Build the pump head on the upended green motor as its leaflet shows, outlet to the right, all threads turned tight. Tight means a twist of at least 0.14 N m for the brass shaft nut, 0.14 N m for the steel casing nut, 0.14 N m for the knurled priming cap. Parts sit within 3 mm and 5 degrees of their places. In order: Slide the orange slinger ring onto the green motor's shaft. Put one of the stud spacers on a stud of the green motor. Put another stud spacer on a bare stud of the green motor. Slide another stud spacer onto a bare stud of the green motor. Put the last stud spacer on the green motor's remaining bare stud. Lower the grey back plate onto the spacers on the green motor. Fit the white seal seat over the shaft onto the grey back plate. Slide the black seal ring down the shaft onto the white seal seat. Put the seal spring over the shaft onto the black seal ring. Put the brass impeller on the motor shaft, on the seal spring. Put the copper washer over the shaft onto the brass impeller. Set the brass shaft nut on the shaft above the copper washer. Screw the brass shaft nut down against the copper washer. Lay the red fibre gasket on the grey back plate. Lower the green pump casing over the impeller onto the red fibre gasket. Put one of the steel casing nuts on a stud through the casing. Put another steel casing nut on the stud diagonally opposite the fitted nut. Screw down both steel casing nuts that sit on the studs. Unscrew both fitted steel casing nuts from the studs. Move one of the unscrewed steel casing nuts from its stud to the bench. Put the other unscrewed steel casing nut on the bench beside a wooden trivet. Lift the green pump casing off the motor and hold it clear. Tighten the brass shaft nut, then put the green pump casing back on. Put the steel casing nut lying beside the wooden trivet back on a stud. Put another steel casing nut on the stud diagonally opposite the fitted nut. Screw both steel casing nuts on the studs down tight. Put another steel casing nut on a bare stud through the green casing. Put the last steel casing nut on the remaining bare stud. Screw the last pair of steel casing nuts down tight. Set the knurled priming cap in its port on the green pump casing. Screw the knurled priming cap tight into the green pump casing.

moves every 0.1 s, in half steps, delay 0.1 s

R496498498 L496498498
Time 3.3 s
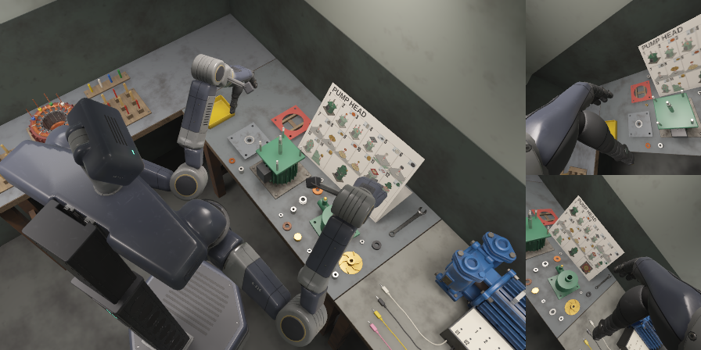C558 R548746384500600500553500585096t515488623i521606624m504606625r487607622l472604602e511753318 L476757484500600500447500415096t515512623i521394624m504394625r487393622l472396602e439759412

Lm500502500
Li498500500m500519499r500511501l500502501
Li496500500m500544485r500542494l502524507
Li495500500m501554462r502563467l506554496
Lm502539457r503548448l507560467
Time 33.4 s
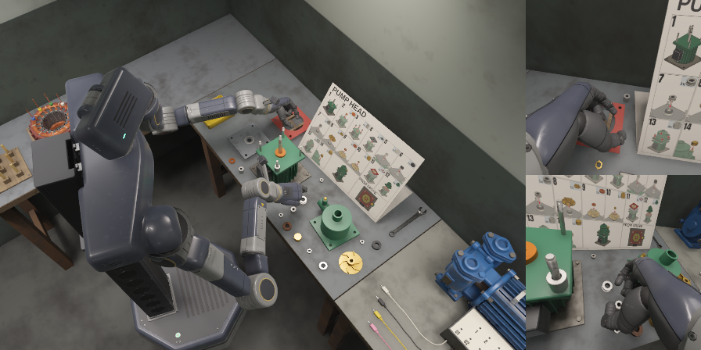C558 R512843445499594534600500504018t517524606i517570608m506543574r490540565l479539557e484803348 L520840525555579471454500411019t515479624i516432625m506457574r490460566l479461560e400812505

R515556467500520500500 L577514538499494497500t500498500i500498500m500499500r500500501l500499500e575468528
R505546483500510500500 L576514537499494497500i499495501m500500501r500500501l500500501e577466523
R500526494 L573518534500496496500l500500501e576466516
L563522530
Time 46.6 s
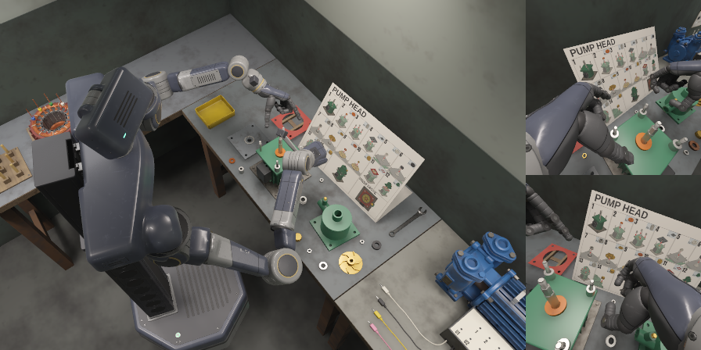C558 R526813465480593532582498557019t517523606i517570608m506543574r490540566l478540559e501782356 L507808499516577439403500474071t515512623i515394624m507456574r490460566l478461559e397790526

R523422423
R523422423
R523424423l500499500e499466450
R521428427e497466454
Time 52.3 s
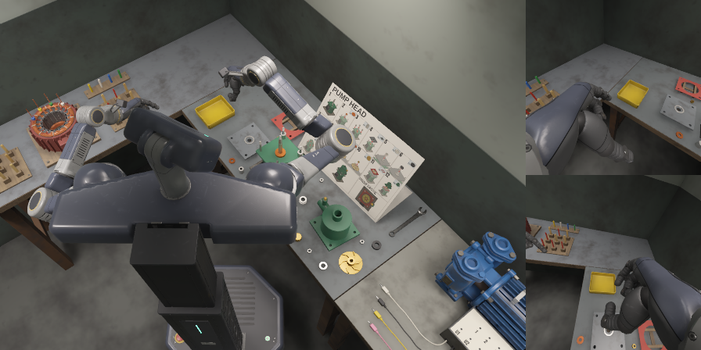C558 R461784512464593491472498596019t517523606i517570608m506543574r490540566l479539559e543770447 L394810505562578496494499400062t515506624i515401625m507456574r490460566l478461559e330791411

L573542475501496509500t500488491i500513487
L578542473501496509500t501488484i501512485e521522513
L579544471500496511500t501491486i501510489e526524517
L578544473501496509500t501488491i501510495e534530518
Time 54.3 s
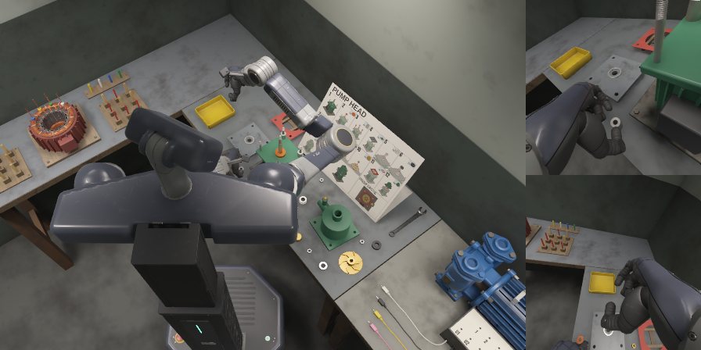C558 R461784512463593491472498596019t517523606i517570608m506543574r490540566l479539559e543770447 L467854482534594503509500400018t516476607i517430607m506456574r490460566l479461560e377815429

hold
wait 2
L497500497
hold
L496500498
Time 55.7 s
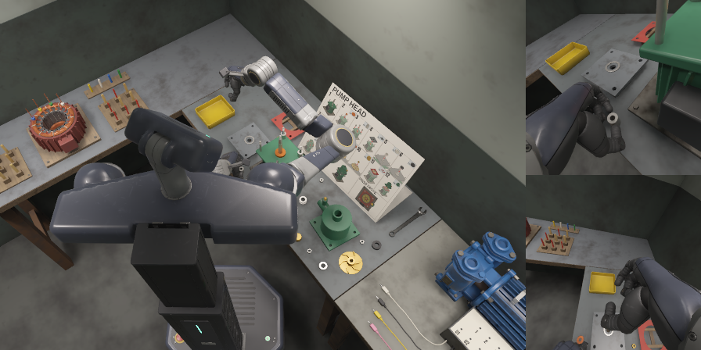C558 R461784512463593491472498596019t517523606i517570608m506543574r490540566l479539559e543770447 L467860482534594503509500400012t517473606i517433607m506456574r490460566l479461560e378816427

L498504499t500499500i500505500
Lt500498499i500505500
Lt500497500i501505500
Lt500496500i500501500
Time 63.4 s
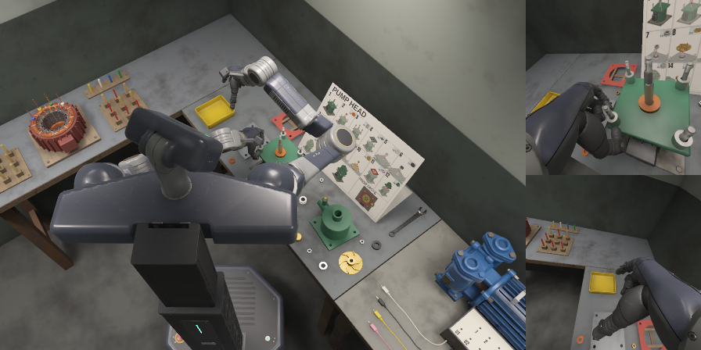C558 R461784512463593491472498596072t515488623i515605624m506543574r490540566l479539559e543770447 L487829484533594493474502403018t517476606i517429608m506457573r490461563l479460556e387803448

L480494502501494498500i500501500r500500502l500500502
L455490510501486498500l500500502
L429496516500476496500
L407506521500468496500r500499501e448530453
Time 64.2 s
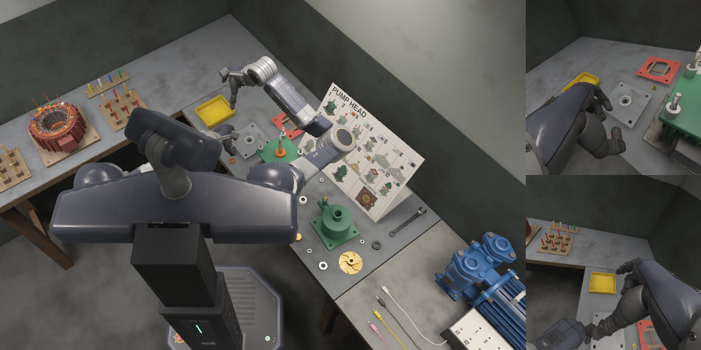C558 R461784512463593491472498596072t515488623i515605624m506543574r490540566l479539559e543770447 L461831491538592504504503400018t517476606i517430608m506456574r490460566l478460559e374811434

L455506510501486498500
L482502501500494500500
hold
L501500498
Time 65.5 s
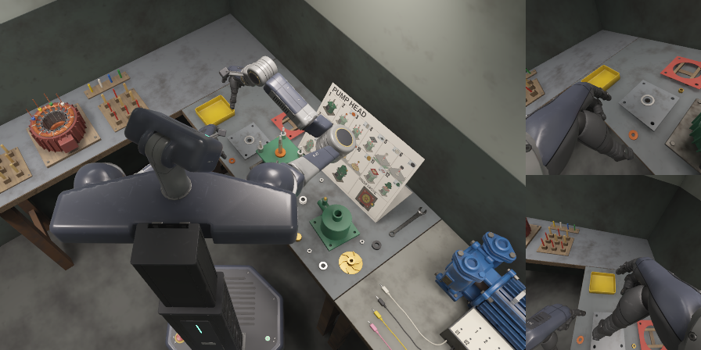C558 R461784512463593491472498596072t515488623i515605624m506543574r490540566l479539559e543770447 L451832494539592509517503401067t516509624i515396624m506456574r490460566l478460559e370814426

hold
hold
hold
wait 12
Re513468499
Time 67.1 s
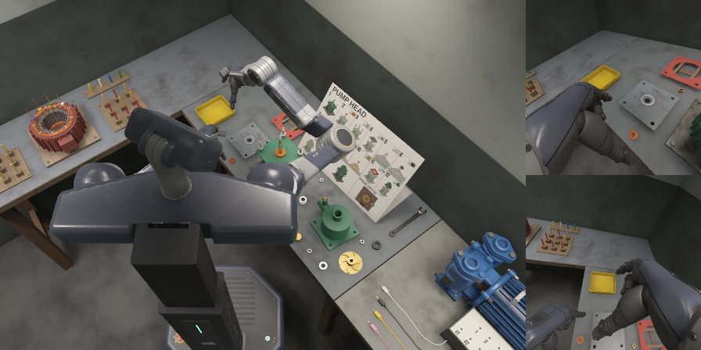C558 R461784512463593491472498596072t515488623i515605624m506543574r490540566l479539559e543770447 L451832494539592509517503401070t515512623i516399625m506456574r490460566l478460559e370814426

Re523444496
Re524432495
Re520434493
Re513432494
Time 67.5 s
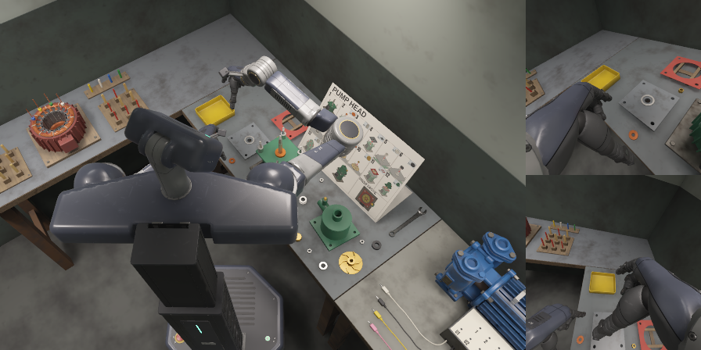C558 R461784512464593491472498596072t515488623i515605624m506543574r490540566l479539559e547760446 L451832494539592509517503401070t515512623i516399625m506456574r490460566l478460559e370814426

Re508446497
hold
hold
hold
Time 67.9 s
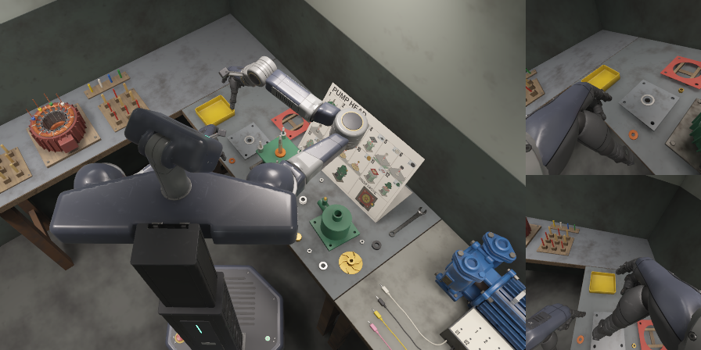C558 R461784512463593491472498596072t515488623i515605624m506543574r490540566l479539559e550749445 L451832494539592509517503401070t515512623i516398625m506456574r490460566l478460559e370815426

hold
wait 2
R508522501501496498500t500506502i500487502 L502504501500496500500t500488501i500506500
R519546508502494496500t500512502i500482502 L503512503500492500500t500483501i500511500
R527564513502492496500t500511501i500485501e506536491 L506518507501488498500t500485501i500512500
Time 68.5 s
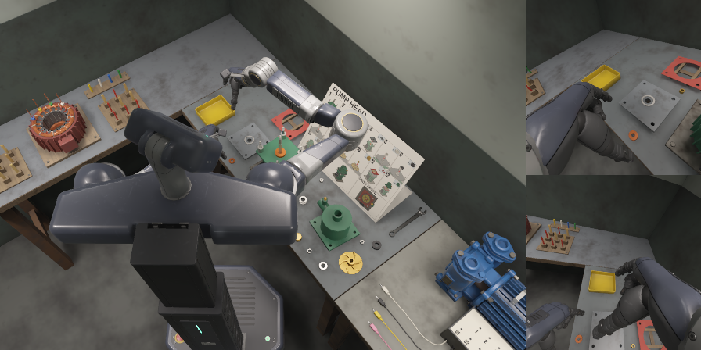C558 R462787513465593491471498596064t515491624i515597625m506543574r490540566l479539559e550751444 L451833494539592510519503402060t515505624i516403626m506456574r490460566l478460559e371815427

R530570512502490496500t500511500i500488500e507540488 L508520507501486498500t500487500i500511500
R532574513503490497500t500509499i500489500e505544487 L508520507501486498500t500487500i500513500
R532574513504490495500t500510500i500490500 L508522507501484498500t500488500i500512500
R532574513502490494500t500511500i500495500 L507524509502484496500t500496500i500503500
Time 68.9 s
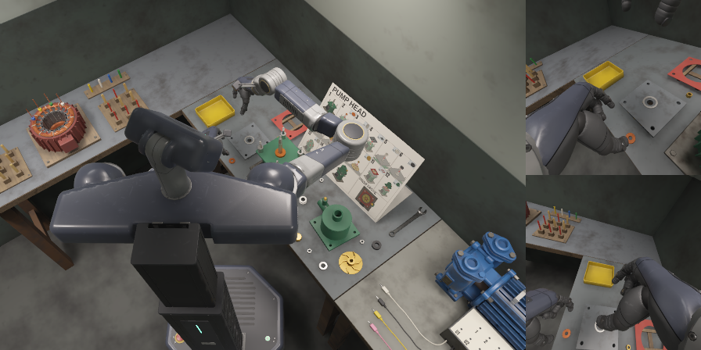C558 R469803516468594490464498593041t515506624i515580626m506543574r490540566l479539559e551759442 L453837496539591514529503404034t515487624i516419625m506456574r490460566l478460559e374815427

R531574515502490494500t500501500i500499500 L507524509502484496500i500502500
R531576515502490494500t500504500i500494499m500500499r500500499e491542494 L507522509501484498500t500501500i500503500
R530574512504488495500t500501500i500499500m499500500r500499500e491536496 L508522507501484498500t500493499i500510499m500500498r500500498l501500499
R530574512504488495500t500504500m500500501r500500501 L508522507501484498500t500498500i500502500m499500500r500501500l501501500
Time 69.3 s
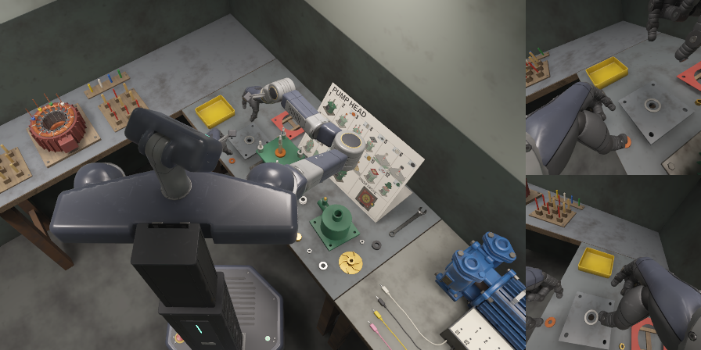C558 R476820520472595489456498590031t515512625i515574625m506543574r490540566l479539559e550769440 L455843499538590519540503408029t515484624i516424625m506456574r490460566l478460559e377816427

R532574513502490494500t500505500m500500501r500500501 L507524509501484498500t500492499i500506499m500500499r500500499l501500499
R531574515502490494500t500506499i500495499m500500499r500500499 L507522509501484498500t500501500i500496500m500500501r500500501l500500501
R531574515502490494500t500503500i499500500m500500499r500500499 L508522507499486497500i499496500
R529572514504490495500e476532505 L506518507501486498500
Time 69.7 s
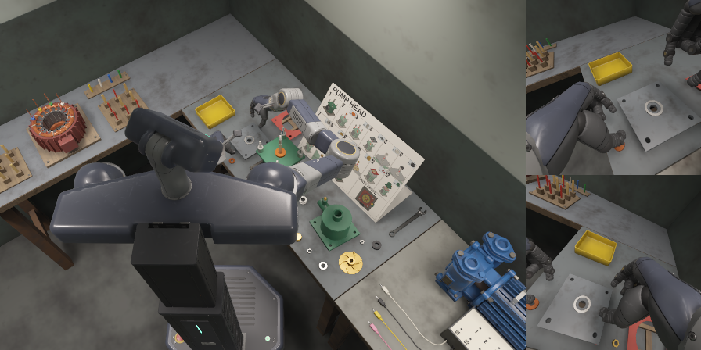C558 R484836523477596488449498586025t515518624i516573625m506543574r490540566l479539559e547778439 L457848501537590524551502414023t515480624i516427625m506456574r490460566l479461559e381816429

R528568511503490497500i500503500m500500501e475528507 L504516506501488498500
R524556510502492496500 L502512505501492498500
R517540507502494496500 L501508503501494498500
R507520503 L500504500
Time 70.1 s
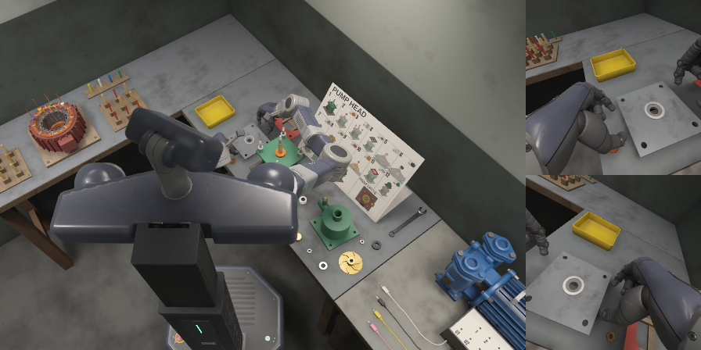C558 R490850526480597488443498582027t515518625i515576625m506543574r490540566l479539559e542785440 L458852503536589527557502418026t515481624i515424625m506456574r490460566l479461560e385815431

hold
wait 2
R499498497
R499500497 L501502498
R499512497 L502516501
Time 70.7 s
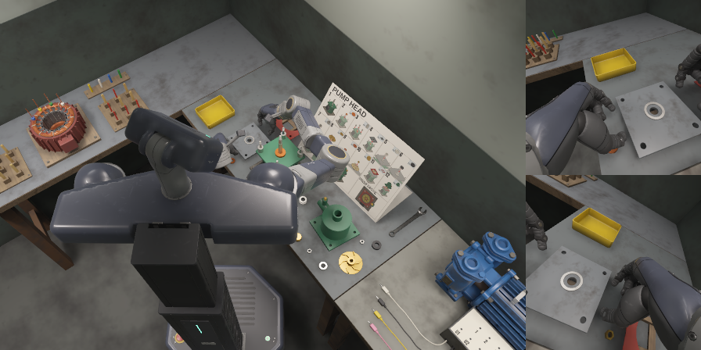C558 R490852526480597488443498582027t515518625i515576625m506543575r490540566l479539559e541786440 L458852503536589527558502419026t515482624i515424625m506456574r490460566l479461560e385815431

R498526499501502498500 L504528502
R496532498 L502534501
R495528496 L502530501e504496506
R490516492 L506516502
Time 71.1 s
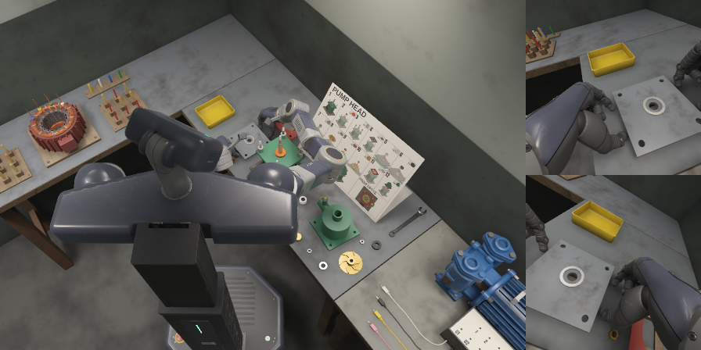C558 R490858526481598488443499582027t515518625i515576625m506543575r490540566l479539559e539788440 L459858504536589527558502419026t515482624i515424625m506456574r490460566l479461560e386815431

R485504490t500497500i500503500 L510502506t500504500i500497500
R484502487t500496500 L513502510
R482500486 L517500511500498500500t500505501
R478498485t502495500 L518498509t502505501
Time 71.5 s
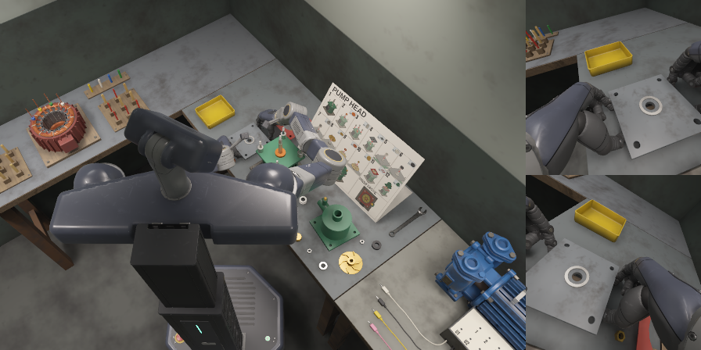C558 R489859525482598489444499583028t512518624i514578625m506543575r490540566l479539559e539789439 L461859505536589527559501419028t511483623i514423625m506456574r490460566l479461560e388813434

R476492484t504495500i501502501 L520494510t505505502i502498501
R476482486t506495500i502502501 L518484509i502498501
R474474485t507495500e507488503 L517476507t509505502i503498501
R474480483t508495500i503500500e505488504 L517474505t510506501
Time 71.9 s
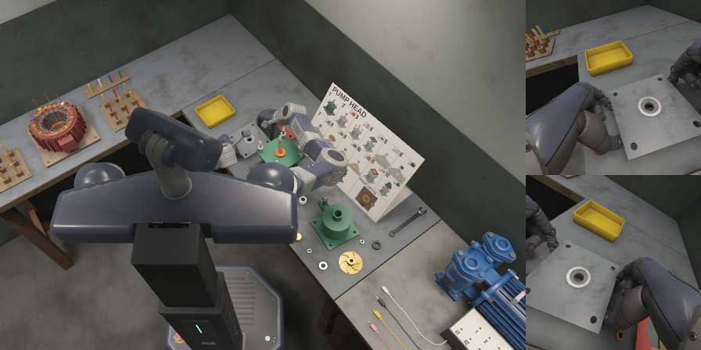C558 R489857525482598490445498584031t510516624i513580626m506543575r490540566l479539559e540789439 L461858506534590526560500420029t509483624i513421625m506456574r490460566l479461560e389813435

Rt509495501 L516478504t511506501
Rt510495501i504499500 Lt513506500i504498500
Rt511496501 Lt514506500i504498500
R472498484t512496501 Lt515506500
Rt513496501i505500501 Lt516505501i505497501
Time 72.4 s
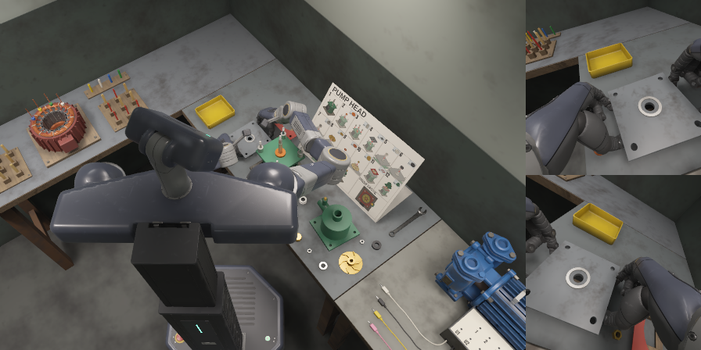C558 R489855525482598490445498584031t510515624i513579625m506543575r490540566l479539559e542787439 L461857506534590527560501420030t510485624i513422625m506457574r490460566l479461560e389813435

R470486484498496504500t514496501 L511476509504508495500
R464464483498502504500t515496501 L503454514504512495500t517505501
R455448484497510503500t515496500i505500500 L492434519503518497500t517505500i505496501
R448442483497516503500t516497500i506500500 L486428524503524497500t518505500
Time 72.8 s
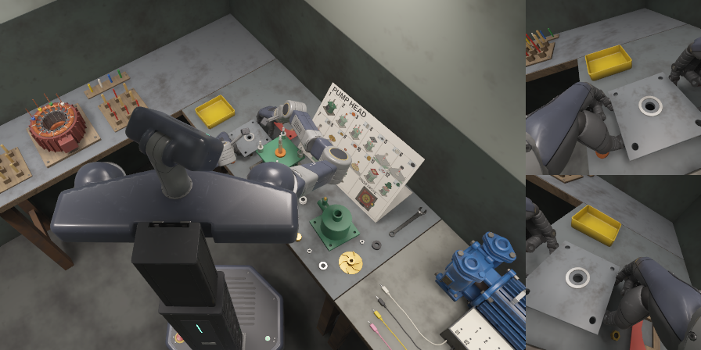C558 R489852525482598491447498585032t511514624i514579625m506543574r490540566l479539559e543786438 L460854507535590526558501418030t511485624i514423625m506456574r490460566l479461560e387813435

R446440485498520504500e514460512 L480430528504528495500e460486514
R444440484498520504500t517497500 L480430528504530495500t518505499
R442440483498520506500 L482430527504530495500t518505499
R440440484498520506500 L485430526502528494500t519505499i504496500
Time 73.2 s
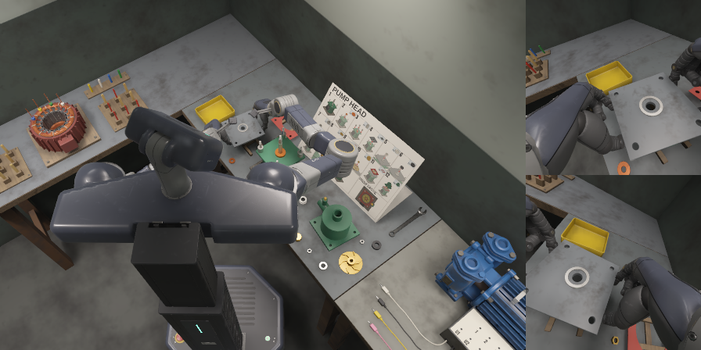C558 R484840525481598494462498592032t513514624i515578625m506543575r490540566l479539559e547777440 L453842512539590519543501410030t512485624i515422626m506456574r490460566l479461560e378811435

R439440486498522504500t516498500i505501501 L487430523502528496500t519505500i504495500
R437438485500522504500e487470527 L487432523502530496500t520505500
R436436487500520504500t517498500e485472526 L489432521502530494500
R436436487500520506500t517498499e479474530 L490432520502528494500t520505500
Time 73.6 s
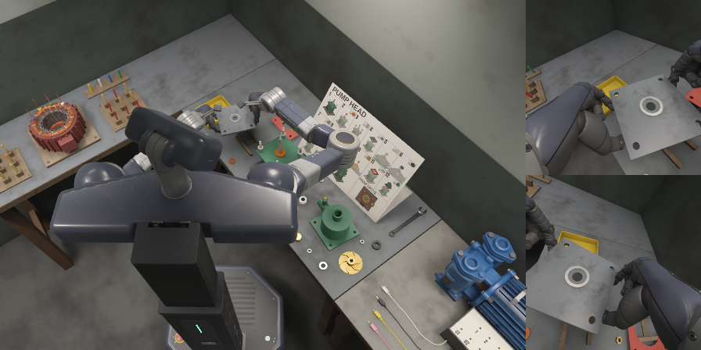C558 R479829525480598497480499598032t513515624i516579626m506543575r490540566l479539559e548770443 L445830517542590511526500403031t513485624i516422625m506456574r490460566l479461560e370807438

R436436487501522507500 L492434519502528496500i503494500
R436434487502522505500t518498499 L494434519502530496500i503494501e475456535
R435432489502520505500 L495434517502530496500e476454533
R433434490500520504500i503501500 L496434516502528494500t520505500i503494501e483456532
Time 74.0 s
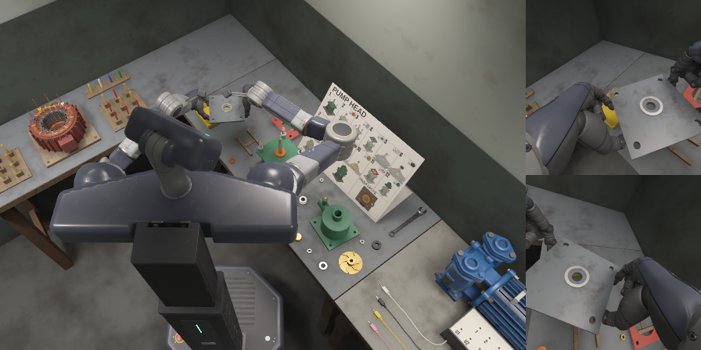C558 R472817524480598501498499600032t513514624i516579626m506543575r490540566l479539559e545765447 L438817523544590503507500400031t514485624i516422625m506456574r490460566l479461560e363800443

R435434491500522504500t519498500 L497436514502528496500
R435434491502522505500 L498436514500528496500i502494500
R436434493502520505500 L501438513500528496500
R436434493502520505500t520499500e446462538 L502438512502528496500
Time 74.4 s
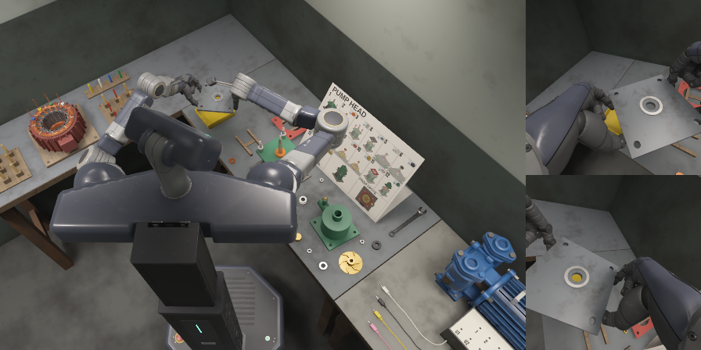C558 R465806524481598504517499599032t513514624i516578625m506543575r490540566l479539559e538759453 L431805528544590495488500401031t515485625i516421626m506456574r490460566l479461560e358790449

R439438495502520505500i502502500 L505444509502526496500
R446444495504516506500 L511452505500522496500
R454458496502510505500t521500499 L519464497499518497500
R465474496503504503500 L526478489
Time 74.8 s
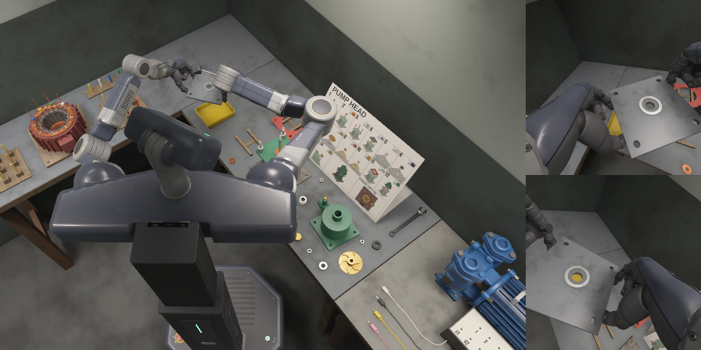C558 R458795524481598508532499595032t513514624i516578625m506543575r490540566l479539559e530752459 L425795533543589488472501404032t515485625i515420625m506456574r490460566l479461560e357782454

Rt522500499 Li503496501
Lt513503500i502498501
Rt522500499 Lt504500500i501501500m500500499r500500499l500500499
Lt502499500i501502500 B499500498
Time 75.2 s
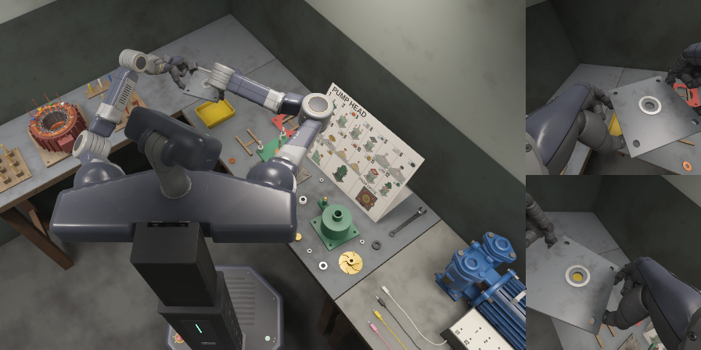C558 R457793523482598508534499594032t513515624i515579625m506543575r490540566l479539559e529751460 L425792534543590487469501405032t514485625i514419626m506456574r490460566l479461560e358780455

Ri502502501 Lt504500500m500500499 B496502490
Lm500500499r500500499 B492506476
B488509462
Rt518502499i502503500 B484512451
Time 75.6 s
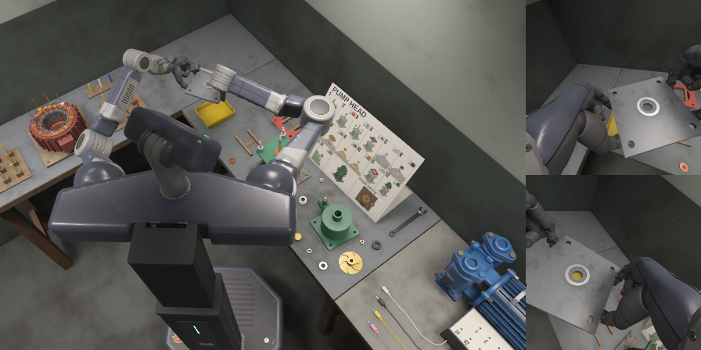C558 R461794522482598509537499593032t516513624i515578626m506543575r490540566l479539559e530751455 L429793533542589485467500406030t507481623i513417625m506456573r490460565l478461559e359781456

Ri503504500 B481514442
B479516434
Rt517502499 B477518428
B476519426
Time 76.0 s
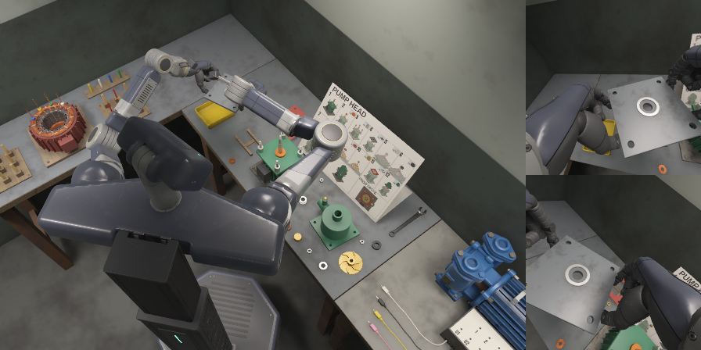C558 R479793508484598512553498585032t516513624i515578625m506543575r490540566l479539559e536751432 L450793525539589479452500412029t507481623i513417625m506456572r490460565l478461559e368780461

Rt517503499i503504500 B476518425
Rt516503500 B477518428
B478517432
R480488511t516503500i503504501 B481515440
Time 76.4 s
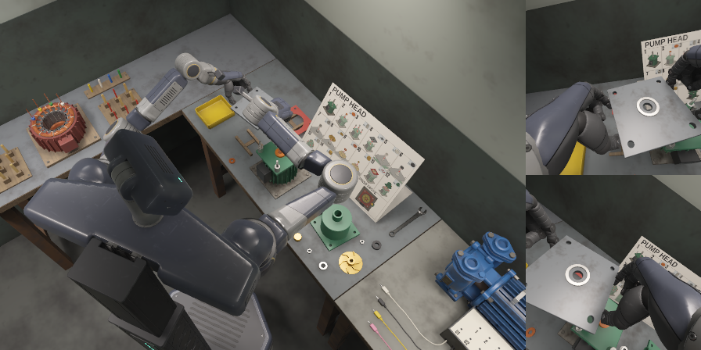C558 R500793487487598515570498571032t516514624i515578625m506543575r490540566l479539559e538751400 L475792510533589470433500425029t507481623i513417625m506456572r490460565l478461559e381780466

Rt515503500 B484512449
Rt515503499 B487509460
B491506472
Rt515502499 B496503486
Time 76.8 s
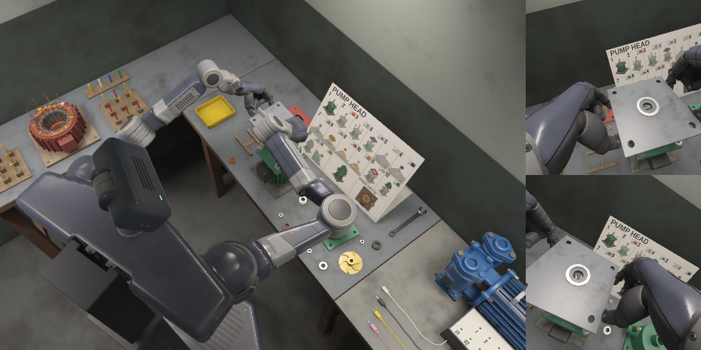C558 R511793470490598517581498559031t515515625i515580626m506543575r490540566l479539559e535751377 L491793496528589466423500437030t507481623i513417625m506456572r490460565l478461559e391780468

hold
hold
Rt515502499i504502500
hold
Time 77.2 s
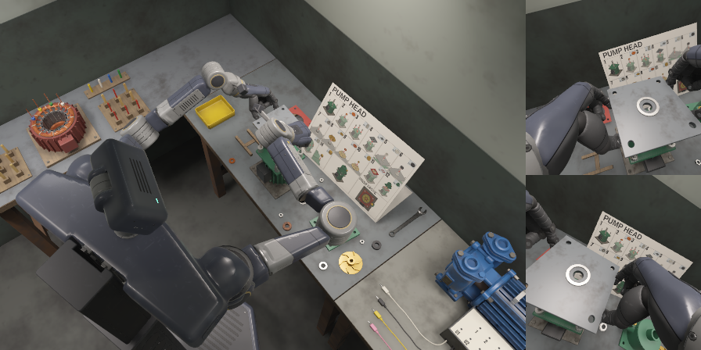C558 R513793467490598517582498557031t514515624i515580626m506543575r490540566l479539559e535751374 L493793494528589465421500439030t507481623i513417625m506456572r490460565l478461559e392780468

R481486510506498502500t514502500
hold
hold
Rt514501499i504502500
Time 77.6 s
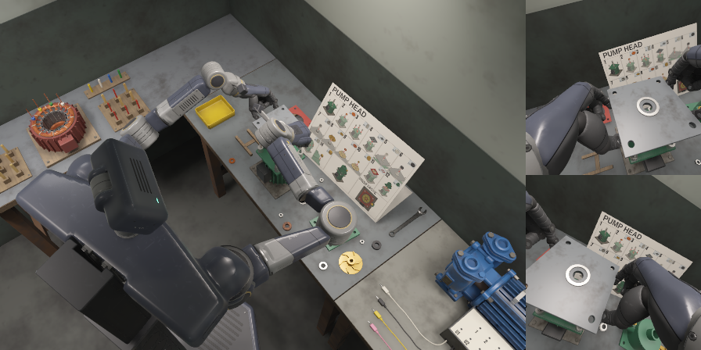C558 R513793467490598518583498556031t514515625i515579625m506543575r490540566l479539559e535751374 L493793494528589465421500439030t507481623i513417625m506456572r490460565l478461559e392780468

hold
hold
R481498514 L511506472
R482516517i504502501 L512524475500508496500
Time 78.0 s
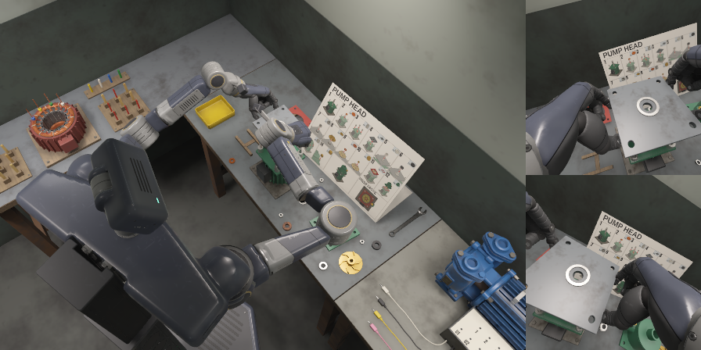C558 R513793467490598518583498556031t514515624i515579625m506543575r490540566l479539559e535751374 L493793494528589465421500439030t507481623i513417625m506456572r490460565l478461559e392780468

R482526517504498502500 L514532476
R483526515 L515530474
R482512512t513501500 L514518471
R482498512 L512506470
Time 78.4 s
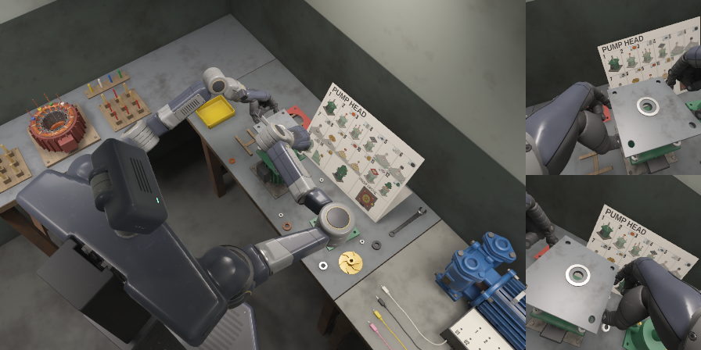C558 R513801468490598517583498556031t514515624i515579625m506543575r490540566l479539559e534755374 L493800495528589465421501439030t507481623i513417625m506456572r490460565l478461559e392784466

Ri503501500
hold
hold
R484492508502496501500 L515500469497508497500
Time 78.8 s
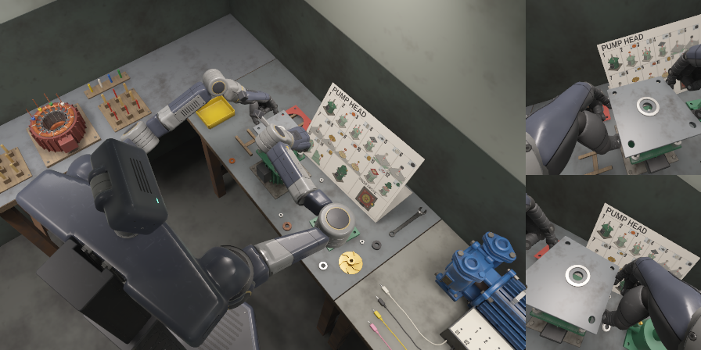C558 R513801468490598517583498556031t514515624i515579625m506543575r490540566l479539559e534756374 L493801495528589465421501439030t508481623i513417625m506456572r490460565l478461559e392785466

R487494506498496499500 L517508464493506495500
R487498506498496499500 L517512464493506495500
R485504509 L514514467
R483510510t514502501 L513514468
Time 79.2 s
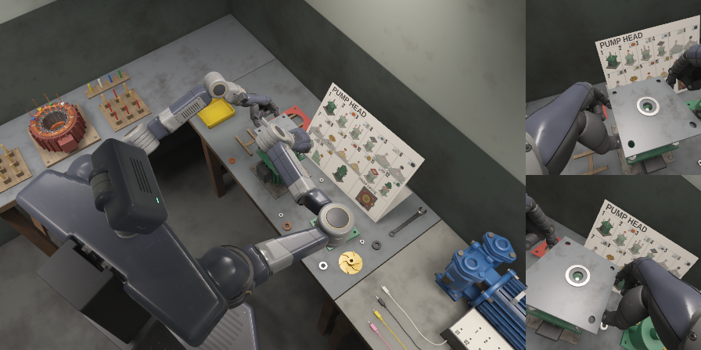C558 R513803467492599514583499556031t514515624i515579625m506543575r490540566l479539559e534756375 L494804493529588462421500439030t508481623i513417625m506456572r490460565l478461559e392787465

R482510512e494504510 L512514470
R482504512i504502501 L514508471
hold
L512496470
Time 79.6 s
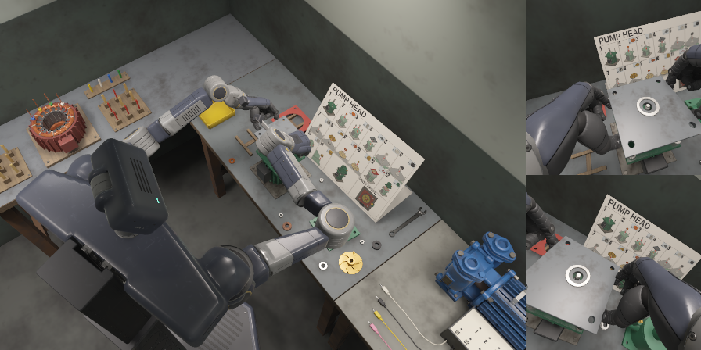C558 R514806467492599514583499556031t514515625i515579625m506543575r490540566l479539559e534757374 L494807493530588462421500438030t507481623i513417625m506456572r490460565l478461559e391789463

R482490512t514502499
Ri504501500 L512494470
R482490512503496503500t513502499 L512494470497506497500
R482492512 L512496470496506498500
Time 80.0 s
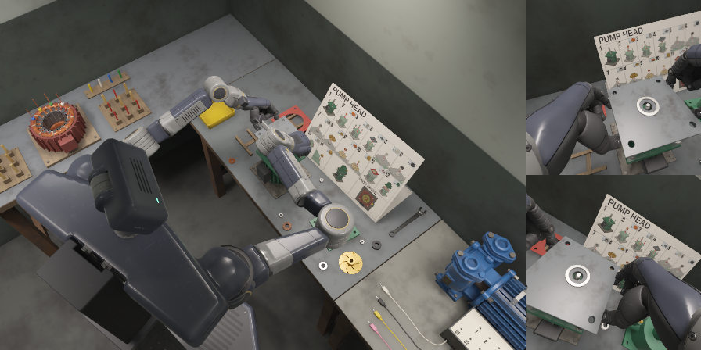C558 R514806467492599514583499556031t514515625i515579625m506543575r490540566l479539559e534757375 L494807493530588462421500438030t508481623i513417625m506456572r490460565l478461559e391789463

R482498512503496503500 L512502470
R482506512 L512510470
R482514512 L512522470
R482524512 L514530471
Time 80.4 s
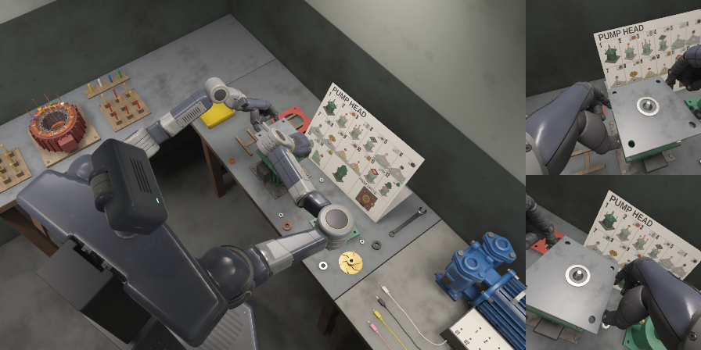C558 R514809467491599513582500557031t514515624i515579625m506543575r490540566l479539559e534758374 L494810493530587461422499438030t508481623i513417625m506456572r490460565l478461559e391790463

R482524512 L514528471
R482516512504496502500i503500501 L514520471
R482510512e494502510 L512516470
R482508512 L512514470e504504495
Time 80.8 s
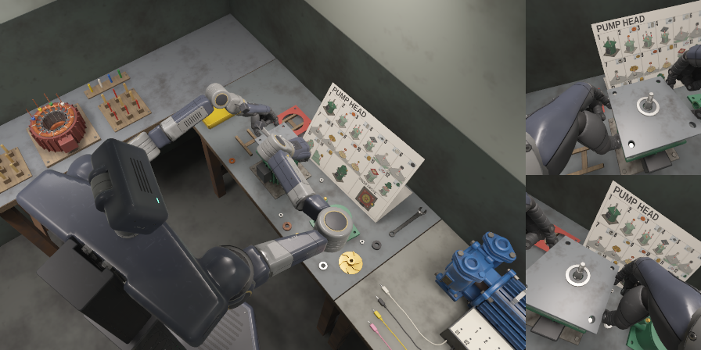C558 R514816467491599513582500557031t514515624i515579626m506543575r490540566l479539559e533762374 L494816493529587461421499438030t508481623i513417625m506456572r490460565l478461559e391793461

R482502512i504500500 L512508470
Rt513501500
hold
hold
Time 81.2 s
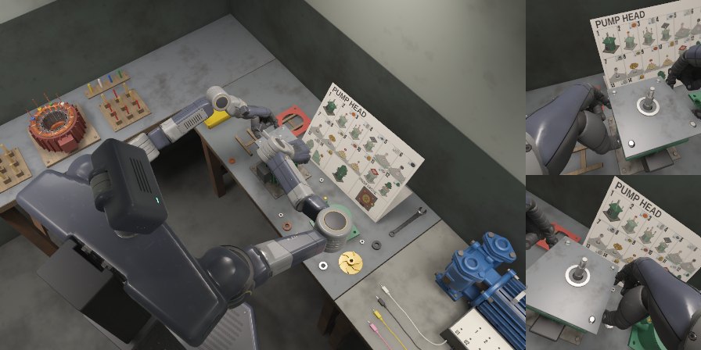C558 R514818466492599513582500557031t514515624i515578625m506543575r490540566l479539559e533762374 L494819493529587461422499438030t508482623i513417625m506456572r490460565l478461559e391793460

R482502512 L514506471
R481514514 L514520471
R481520514i504501500 L514526471
R483516510t514502499 L513522473
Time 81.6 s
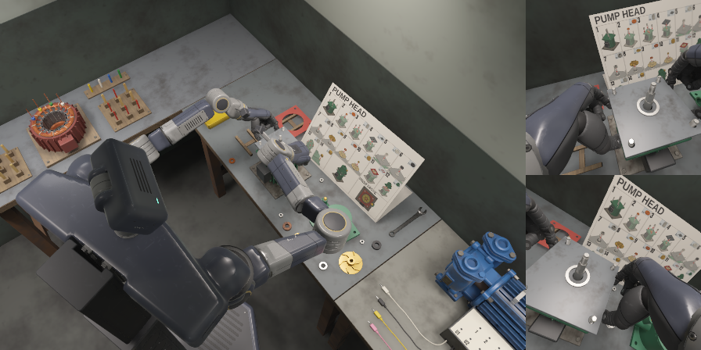C558 R514821467492599513582500557032t514515624i515578625m506543575r490540566l479539559e533764374 L494822493529587461422499438030t508482623i513417625m506456572r490460565l478461559e391795460

R488506502 L506512481
R497494490 L497502492
R505490483 L490502503
R511486479t509501500e513492479 L484496513t505502501l501500499
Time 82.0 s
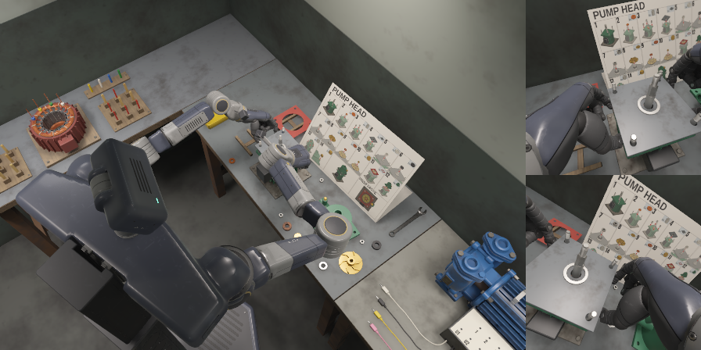C558 R514823465491599514581499558031t520516624i518579625m506543575r490540566l479539559e533766372 L493825494529587460420499440030t512482624i514419625m506456572r490460565l478461559e391796459

R518474473t504501500i498500500e517482474 L478480521i500503500
R522462466t496500501i497499500 L475468529t501501500i500501500m500500502r500500501l500500501
R522454466t490499501i497499500 L477458530t500501500
R519456469t490498500 L478458528i500499500
